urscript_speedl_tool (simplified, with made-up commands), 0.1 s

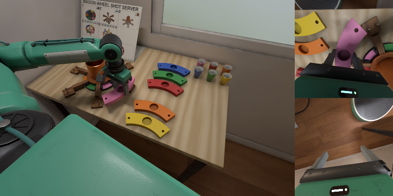R 549 350 -80, 0 100 0, -85 0 52, 110. L -120 452 421, 1 100 0, -83 0 56, 53. Base. Head 32 50. Camera 1318, 0 77 64, 100 0 0

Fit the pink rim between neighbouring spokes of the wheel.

right: speedl(in_tool([0.000, 0.000, 0.000, 0.00, 0.00, 0.00]), a=5)
right: rq_move(0)
left: speedl(in_tool([0.061, 0.058, 0.002, 0.02, 0.00, 0.84]), a=5)
left: rq_move(156)
set_base([0.000, 0.000, 0.00])
set_head([0.00, 0.00])
